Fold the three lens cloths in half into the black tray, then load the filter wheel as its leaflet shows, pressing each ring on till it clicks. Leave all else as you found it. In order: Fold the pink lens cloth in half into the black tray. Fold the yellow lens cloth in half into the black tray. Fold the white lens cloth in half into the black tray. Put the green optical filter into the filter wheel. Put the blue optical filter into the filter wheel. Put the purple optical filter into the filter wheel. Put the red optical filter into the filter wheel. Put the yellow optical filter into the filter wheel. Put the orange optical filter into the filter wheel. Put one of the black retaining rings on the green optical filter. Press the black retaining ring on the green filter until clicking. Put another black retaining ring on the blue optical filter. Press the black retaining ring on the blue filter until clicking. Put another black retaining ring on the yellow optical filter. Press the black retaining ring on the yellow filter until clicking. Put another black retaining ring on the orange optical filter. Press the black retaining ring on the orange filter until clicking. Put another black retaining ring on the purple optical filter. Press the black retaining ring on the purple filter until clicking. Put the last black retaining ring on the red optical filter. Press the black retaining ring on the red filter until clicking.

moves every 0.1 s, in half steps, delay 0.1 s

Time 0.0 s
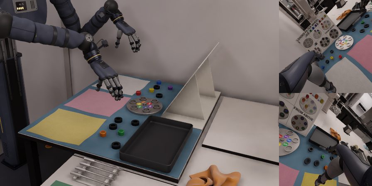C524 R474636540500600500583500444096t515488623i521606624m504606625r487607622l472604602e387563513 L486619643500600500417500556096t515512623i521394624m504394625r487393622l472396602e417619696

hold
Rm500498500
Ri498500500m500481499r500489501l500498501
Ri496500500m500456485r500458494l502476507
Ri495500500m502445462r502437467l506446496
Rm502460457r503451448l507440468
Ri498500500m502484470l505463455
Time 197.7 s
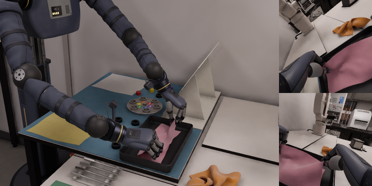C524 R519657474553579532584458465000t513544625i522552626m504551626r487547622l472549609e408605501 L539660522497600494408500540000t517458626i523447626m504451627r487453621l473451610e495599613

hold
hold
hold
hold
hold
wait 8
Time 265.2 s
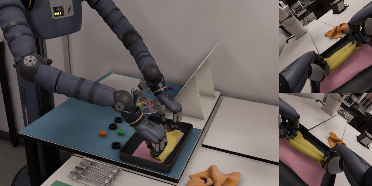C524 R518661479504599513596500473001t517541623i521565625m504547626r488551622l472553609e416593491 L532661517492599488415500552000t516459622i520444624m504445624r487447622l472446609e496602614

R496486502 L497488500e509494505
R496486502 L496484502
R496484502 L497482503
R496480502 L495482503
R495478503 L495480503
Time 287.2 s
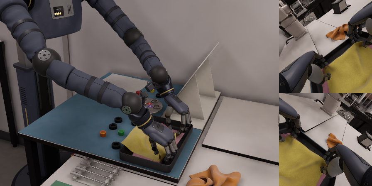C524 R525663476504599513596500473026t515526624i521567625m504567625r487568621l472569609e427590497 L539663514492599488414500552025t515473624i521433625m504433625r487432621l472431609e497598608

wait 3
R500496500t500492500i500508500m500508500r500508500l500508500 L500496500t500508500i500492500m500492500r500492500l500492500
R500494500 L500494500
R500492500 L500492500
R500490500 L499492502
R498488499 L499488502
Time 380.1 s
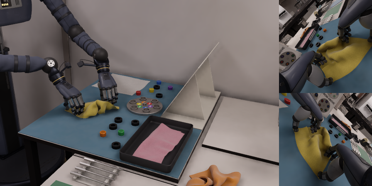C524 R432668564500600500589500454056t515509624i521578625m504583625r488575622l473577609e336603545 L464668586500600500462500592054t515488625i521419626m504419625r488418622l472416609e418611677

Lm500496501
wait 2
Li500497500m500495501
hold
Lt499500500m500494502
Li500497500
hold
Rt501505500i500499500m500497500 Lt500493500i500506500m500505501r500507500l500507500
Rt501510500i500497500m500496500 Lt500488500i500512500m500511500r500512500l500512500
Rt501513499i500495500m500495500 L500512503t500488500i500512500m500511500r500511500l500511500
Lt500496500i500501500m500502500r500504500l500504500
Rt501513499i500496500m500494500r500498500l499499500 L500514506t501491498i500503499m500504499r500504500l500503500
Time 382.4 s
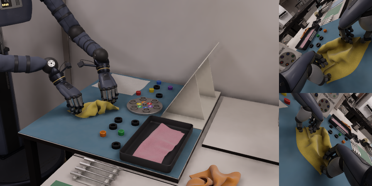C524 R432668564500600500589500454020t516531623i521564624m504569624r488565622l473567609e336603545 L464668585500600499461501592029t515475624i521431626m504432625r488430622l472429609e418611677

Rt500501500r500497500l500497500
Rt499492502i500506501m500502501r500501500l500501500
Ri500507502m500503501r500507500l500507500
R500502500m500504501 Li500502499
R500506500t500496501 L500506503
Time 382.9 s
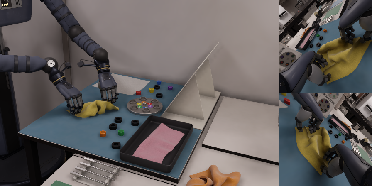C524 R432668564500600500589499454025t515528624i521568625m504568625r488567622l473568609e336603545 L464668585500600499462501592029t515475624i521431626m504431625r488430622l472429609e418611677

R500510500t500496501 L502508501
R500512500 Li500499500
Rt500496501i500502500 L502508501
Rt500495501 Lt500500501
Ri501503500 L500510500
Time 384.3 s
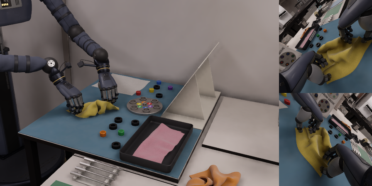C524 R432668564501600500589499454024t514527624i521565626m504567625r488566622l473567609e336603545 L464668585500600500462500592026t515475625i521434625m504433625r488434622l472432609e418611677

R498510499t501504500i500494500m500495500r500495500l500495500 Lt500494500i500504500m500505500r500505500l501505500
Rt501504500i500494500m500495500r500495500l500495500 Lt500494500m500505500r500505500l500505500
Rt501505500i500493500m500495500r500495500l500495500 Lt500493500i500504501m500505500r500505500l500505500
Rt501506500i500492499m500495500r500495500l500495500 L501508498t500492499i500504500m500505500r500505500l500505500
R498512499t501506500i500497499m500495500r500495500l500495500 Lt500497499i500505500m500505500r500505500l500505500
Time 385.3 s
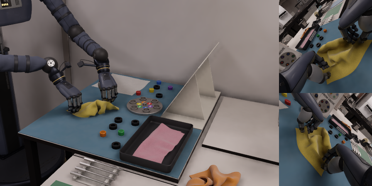C524 R432668564501600500589499454004t514536625i521558626m504551626r487549622l472552609e336603545 L464668585500600499462501592008t515470624i521447626m504447626r487450622l472448609e418611677

Rt501507498i500498499m500499499r500500499l500499500 Lt500497500i500503499m500503499
R498510499t501512497i499496499m500499498 Lt500493498i499503498m500504499
Rt502517495i499494498m500498498 L500510500t500489497i499505498m501505499
R501508496 Lt501487496i499506498m501505498
hold
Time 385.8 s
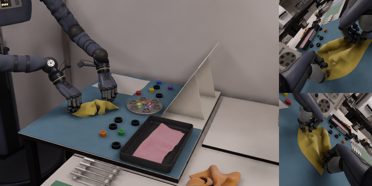C524 R431668564500600500589500454000t515539624i520554624m504551625r488549621l473551609e336603545 L464669585500600499462501592000t515465623i520451625m504450624r487453622l472451609e418611676

hold
L500510503
hold
hold
R503510497
hold
R501508496
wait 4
L502510501
R503506497 L502508501
hold
R504504495 L502506501
R502502494 L502504501
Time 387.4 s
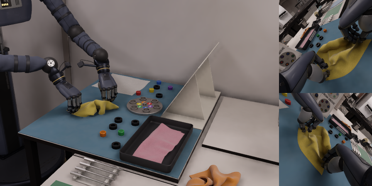C524 R432668564500600500589500454000t515540624i520555624m503551625r487549621l473551609e336603545 L464668585500600499462501592000t515465623i520451625m504451624r487453622l472451609e418611677

R501500496 L502502501
R501496496t501512496 L502498501
R501492498 L503494500
R501488498 L503490500
R501486498i500496499 L503486500
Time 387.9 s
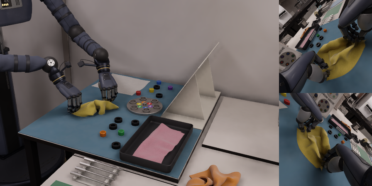C524 R432667564500600500589500454000t516542624i521556625m503551625r487549621l473551609e336602544 L464667585500600500462500592000t515465623i520451625m504452624r487453622l472451609e418611677

R501484498 L503482500
R501482498 L503480500
R500482497 L501482498
R500482497r500499500 L501482498
R501482498 L503480500
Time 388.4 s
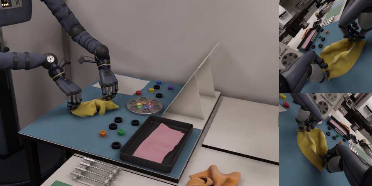C524 R432662563500600500589499454000t516542624i521556625m503551625r487549621l473551609e336601543 L465663585500600500461500592000t515465623i520451625m504452624r487453622l472451609e419610678

R501482498 L503482500
R501484498 L503486500
R501490498 L501490498
L501494498
R500498500
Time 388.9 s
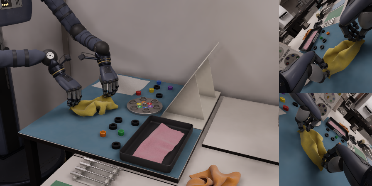C524 R432659563500600500589499454000t516542624i521556625m503551625r487548621l473551609e336600542 L466659585500600500461500592000t515465623i520451625m504452624r487453622l472451609e420609678

hold
L499500502
hold
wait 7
R501496498 L501494498
R501492496501502498500 L503490500
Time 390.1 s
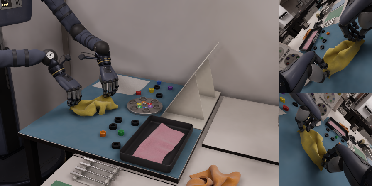C524 R433659562500600500589500454000t516542624i521556625m503551625r487548621l473551609e336600542 L466659585500600500462500592000t515465623i520451625m504452624r487453622l472451609e420609678

R502488494501504498500 L504486498
R502488494500504500500 L503488500
R505486494500504500500 L503486497
R505484494501504498500 L504486498
R505482494501506498500 L504482498500498503500
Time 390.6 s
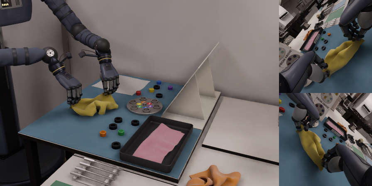C524 R434655561501600501587499451000t516542624i521556625m503551625r487548621l473551609e337599541 L466656584500600500462500592000t515465623i520451625m504452624r487453622l472451609e421608678

R505482491501506498500 L504480498
R508480491503506500500 L504476498
R509478489503506500500e509486492 L504476498499500502500
R509476489501508498500 L505474497
R506474487501508498500 L505474497500498503500
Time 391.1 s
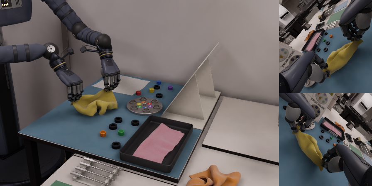C524 R436650558502600502584499446000t516542624i521556625m503551625r487548621l473551609e338597540 L468649584498600499461500592000t515465623i520451625m504452624r487453622l472451609e423607677

R509470487 L505470497500496503500
R509468484503500500500 L505468494499492502500
R510468482503496500500 L505466494499490502500
R512466481501496498500 L505466494497488503500
R512464481501494498500 L505464494497486503500
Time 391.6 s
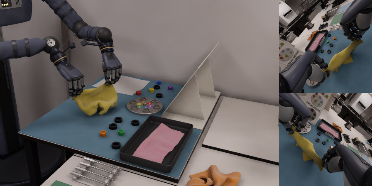C524 R438641554503600504584500446000t516542624i521556625m503551625r487548621l473551609e339593538 L469641582496600498454500589000t515465623i520451625m504452624r487453622l472451609e425605675

R512464481503494500500 L505464494499486502500
R511462478504494498500 L505462494500486503500
R511462478503494497500 L505462491500486503500
R514460478503494497500 L505462491499486502500
R513460479501494498500 L504462493499486502500
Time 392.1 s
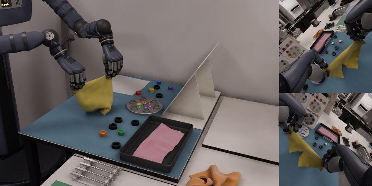C524 R442631549504600507587500451000t516542624i521556625m503551625r487548621l473551609e340588534 L471631580494600496443500582000t515465623i520451625m504452624r487453622l472451609e426603672

R513460482501492498500 L504460495499486502500
R513462482503492500500e509474487 L502462494499488502500
R513464482502494501500e511472488 L502464494499490502500
R512464484500494500500 L504464493500490500500
R510466485500492500500 L502464494500490500500
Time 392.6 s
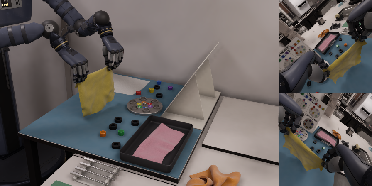C524 R445621544504600508590500456000t516542624i521556625m503551625r487548621l473551609e343582532 L472621579494600494434500575000t515465623i520451625m504452624r487453622l472451609e428600669

R510466485501494498500 L500466494500490500500
R509468487501494498500 L502468494500492500500e511484491
R509472489500494500500 L502472494499492502500e515480498
R509474489500494500500 L503476497499492502500e516480500
R508476491 L500478497500494500500e513484498
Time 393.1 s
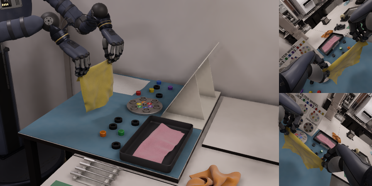C524 R448613541504600509592500462000t516542624i521556625m503551625r487548621l473551609e345578531 L472613577493600493428500569000t515465623i520451625m504452624r487453622l472451609e431596667

R507478492500496500500 L500478497500494500500e510488495
R507480492500496500500 L498480496500494500500
R505482494501496498500 L500482497500496500500
R504484493 L500484497500496500500
R504486493500498500500 L500486497499496502500
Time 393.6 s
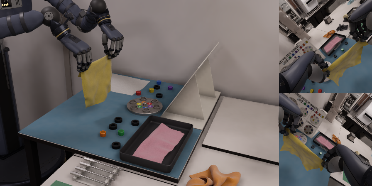C524 R449608539504599510594499465000t516542624i521556625m503551625r487548621l473551609e346575530 L472608576494600493425500566000t515465623i520451625m504452624r487453622l472451609e432593665

R504488495 L500488497500496500500
R504490498500498500500 L501488498
R503490497500498500500 L501490498500498500500e510488501
R503492497500498500500 L500494500e509490505
hold
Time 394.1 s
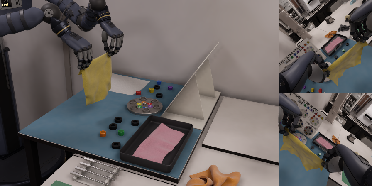C524 R450606538504599510594500466000t516542624i521556625m503551625r487548621l473551609e347574530 L472605576494600492423500564000t515465623i520451625m504452624r487453622l472451609e433591665

R500500500
L500500500
hold
hold
hold
hold
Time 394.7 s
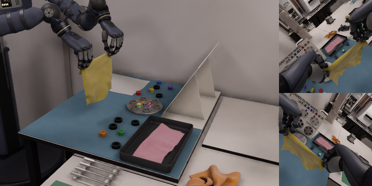C524 R450606538504599510594500467000t516542624i521556625m503551625r487548621l473551609e347574530 L472606576494600492423500564000t515465623i520451625m504452624r487453622l472451609e433591665

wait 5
R496500502 L494500500500498500500
R492500501 L492502501
R490500499500498500500 L489504501
R489500501 L487504499
R486502501 L484506500500498500500
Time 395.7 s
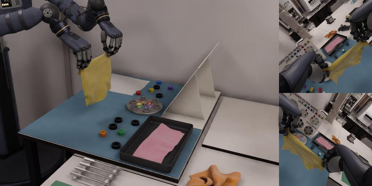C524 R449606537504599510594500467000t516542624i521556625m503551625r487548621l473551609e345574529 L470606576494600492423500563000t515465623i520451625m504452624r487453622l472451609e433592665

R483504498500498500500 L482508500
R480504498 L477510501501498498500
R477502499501496498500 L473510500503496500500
R473502500 L470512501
R472504499502496501500 L469512499501498498500
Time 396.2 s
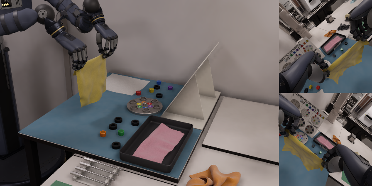C524 R444607537504599510595499469000t516542624i521556625m503551625r487548621l473551609e340575527 L465608576494600493421500561000t515465623i520451625m504452624r487453622l472451609e430595665

R472506499502496501500 L467514501501496498500e499506510
R472504499 L467514501e507498514
R470504501500496500500 L469514502500496500500e502502510
R470504501 L467512501
R473504498500496500500 L469512499503498500500
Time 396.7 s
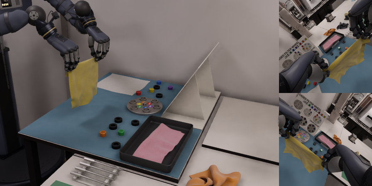C524 R435608537504599511596500473000t516542624i521556625m503551625r487548621l473551609e332577524 L455613576496600493419500559000t515465623i520451625m504452624r487453622l472451609e430597667

R477502499 L472510499503498500500
R479502500502498501500 L476510500501496498500
R482502500502498501500 L480510501
R486502498 L485508502
R489502501501498498500 L486506501
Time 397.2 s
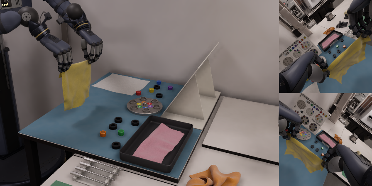C524 R430609537503599511597500474000t516542624i521556625m503551625r487548621l473551609e327577523 L450615576496600494418500557000t515465623i520451625m504452624r487453622l472451609e427600667

R489500501 L489504501502498501500
R490500499500498500500 L492504501
L494502500
hold
hold
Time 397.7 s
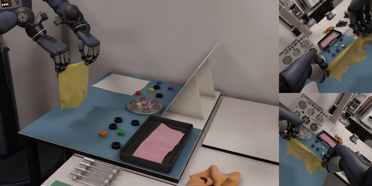C524 R428609537503599512597499476000t516542624i521556625m503551625r487548621l473551609e325577522 L447616576496600495417500556000t515465623i520451625m504452624r487453622l472451609e426600667

hold
R500500500
B503500500
B511500500
B521500500
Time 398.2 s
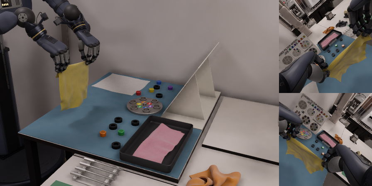C524 R429609537504599512597499476000t516542624i521556625m503551625r487548621l473551609e327577521 L448616576496600495417500556000t515465623i520451625m504452624r487453622l472451609e428600666

L505504497500500500500 B531500499
B541500499
B549500499
B555500500
B561500499
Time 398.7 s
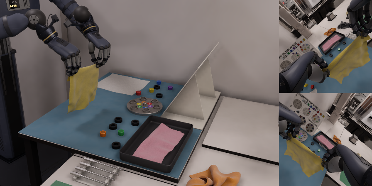C524 R448609523504599512597499476000t516542624i521556625m503551625r487548621l473551609e345577509 L467616562496600495417500556000t515465623i520451625m504452624r487453622l472451609e447601653

B565500499
B568500499
B568500499
B568500499
B566500499
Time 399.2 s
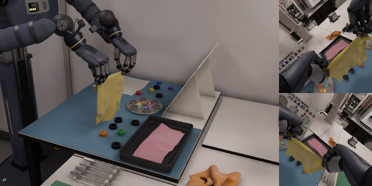C524 R474609505503599512597500475000t516542624i521556625m503551625r488548621l473551609e374577489 L494616544496600495418500557000t515465623i520451625m504452624r487453622l472451609e476601633

B562500499
B556500499
B549500500
B542500500
B533500500
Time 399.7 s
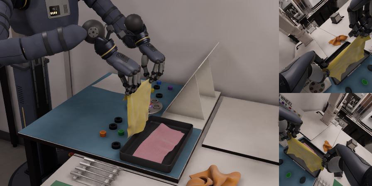C524 R499609487503599512597500475000t516542624i521556625m503551625r488548621l473551609e398577473 L519616526496600495418500557000t515465623i520451625m504452624r487453622l472451609e500601616

B523500500
B513500500
hold
hold
hold
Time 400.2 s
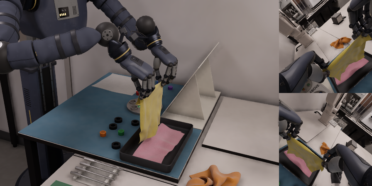C524 R506609482503599512597500475000t516542624i521556625m503551625r487548621l473551609e403577469 L526616521496600495418500557000t515465623i520451625m504452624r487453622l472451609e505601612

hold
hold
hold
hold
hold
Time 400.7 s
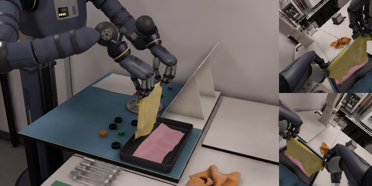C524 R506609482503599512597500475000t516542624i521556625m503551625r488548621l473551609e403577469 L525616521496600495418500557000t515465623i520451625m504452624r487453622l472451609e505601613

hold
hold
hold
hold
hold
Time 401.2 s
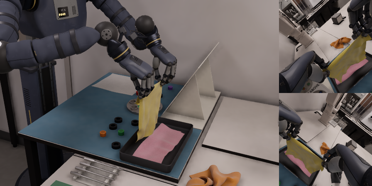C524 R506609483503599512597500475000t516542624i521556625m503551625r488548621l473551609e403577469 L525616522496600495418500557000t515465623i520451625m504452624r487453622l472451609e505601613

hold
hold
hold
hold
hold
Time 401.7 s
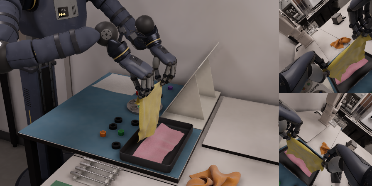C524 R506609483503599512597500475000t516542624i521556625m503551625r487548621l473551609e403577469 L525616522496600495418500557000t515465623i520451625m504452624r487453622l472451609e505601613

hold
hold
hold
hold
hold
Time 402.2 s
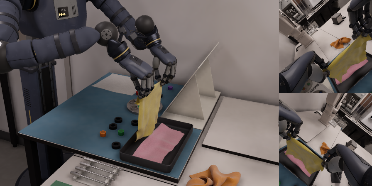C524 R506609483503599512597500475000t516542624i521556625m503551625r487548621l473551609e403577469 L525616522496600495418500557000t515465623i520451625m504452624r487453622l472451609e505601613

hold
hold
hold
hold
hold
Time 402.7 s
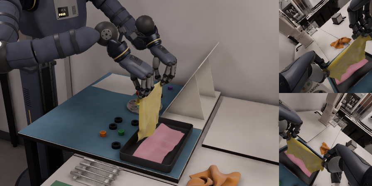C524 R506609483503599512597500475000t516542624i521556625m503551625r488548621l473551609e403577469 L525616522496600495418500557000t515465623i520451625m504452624r487453622l472451609e505601613

hold
hold
hold
R499502502 L496502502
R495504503 L495506503
R493506505 L493508505
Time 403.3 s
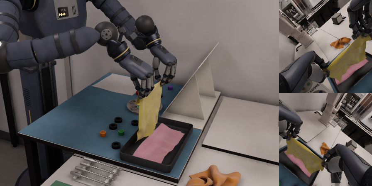C524 R506609483503599512597500475000t516542624i521556625m503551625r487548621l473551609e402577469 L525616522496600495418500557000t515465623i520451625m504452624r487453622l472451609e505601613

R495508503 L493506505
R495508503 L493508505
R495508503 L493510505
R497508503 L493510505
R496510502 L493508505
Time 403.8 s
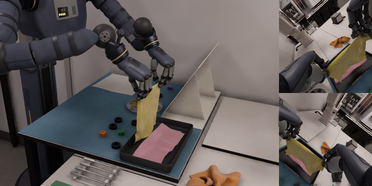C524 R504611484504599512597499475000t516542624i521556625m503551625r488548621l473551609e401578469 L523619523496600495418500557000t515465623i520451625m504452624r487453622l472451609e504603614

R496512502 L495510503
R496512502 L495512503500498500500
R497512503 L495514503
R497512503500498500500 L495514503
R499514502 L497514503
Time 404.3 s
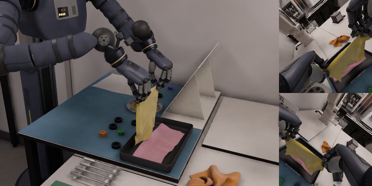C524 R504615484503599512597500476000t516542624i521556625m503551625r487548621l473551609e400580469 L521622524496600495417500556000t515465623i520451625m504452624r487453622l472451609e503604616

R499516502 L497516503
R500518500 L499518502
R501518498 L501518498
R505518497 L508520497
R512520495 L512520495
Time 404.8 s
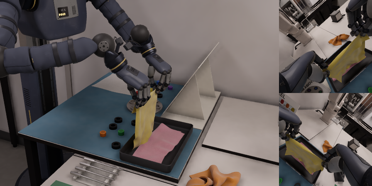C524 R504620484503599512597500476000t516542624i521556625m503551625r488548621l473551609e400581470 L522627524496600495417500556000t515465623i520451625m504452624r487453622l472451609e501606617

R515520495 L515520495
R517520493 L515520495
R517520493 L517520493
R518518492 L517518493
R521518492 L518516492
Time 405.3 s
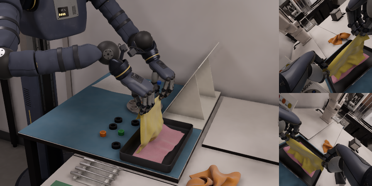C524 R508625482503599512597500476000t516542624i521556625m503551625r487548621l473551609e404583472 L526632522496600495417500556000t515465623i520451625m504452624r487453622l472451609e501606616

R521518492500500500500 L521518492
R521518492 L521518492
R521518492 L519518493
R521518492 L518520495
R518518492 L517520493
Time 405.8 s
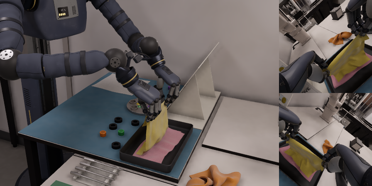C524 R514630480503599512597500476000t516542624i521556625m503551625r487548621l473551609e409585475 L531637520496600495417500556000t515465623i520451625m504452624r487453622l472451609e501605615

R518520492 L517520493
R518520492 L517520493
R517520493 L517520493
R517518493 L517518493
R515518492 L517518493
